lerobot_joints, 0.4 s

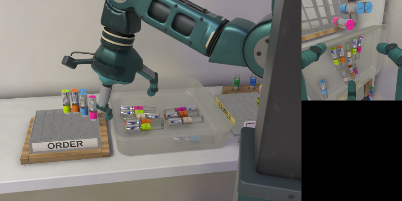R joints -77 7 104 8 -98 89, 228 365 103, 56 9 -82, 81 -27 52, 105, tips 0 -61 153, 53 30 153, -53 30 153. Torso joints 812. Base. Camera -459 135 427, 88 21 -43, 24 -97 1
{"j1.pos": -76.9, "j2.pos": 6.8, "j3.pos": 103.6, "j4.pos": 8.3, "j5.pos": -97.5, "j6.pos": 88.5, "grip.pos": 71, "thumb_x.pos": 0.0, "thumb_y.pos": -61.4, "thumb_z.pos": 152.6, "index_x.pos": 52.6, "index_y.pos": 30.3, "index_z.pos": 153.1, "middle_x.pos": -52.6, "middle_y.pos": 30.3, "middle_z.pos": 152.9, "t1.pos": 811.8, "forward.pos": 0.0, "left.pos": 0.0, "turn_left.pos": 0.0}

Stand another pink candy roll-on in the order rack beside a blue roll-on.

{"j1.pos": -67.4, "j2.pos": 4.5, "j3.pos": 106.2, "j4.pos": 14.7, "j5.pos": -95.8, "j6.pos": 97.0, "grip.pos": 74, "thumb_x.pos": 0.0, "thumb_y.pos": -63.6, "thumb_z.pos": 152.5, "index_x.pos": 55.0, "index_y.pos": 31.3, "index_z.pos": 152.9, "middle_x.pos": -55.0, "middle_y.pos": 31.3, "middle_z.pos": 152.8, "t1.pos": 811.8, "forward.pos": 0.1, "left.pos": 0.0, "turn_left.pos": 0.0}
